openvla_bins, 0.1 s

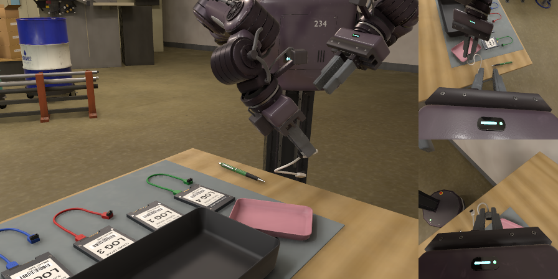R 176 14 725, 63 68 37, 22 29 -93, 13. L 231 -109 785, -66 75 2, -43 -39 81, 20. Camera 1222, 0 -94 -33

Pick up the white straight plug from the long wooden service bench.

130 138 132 129 127 128 0 128 129 128 127 130 130 46
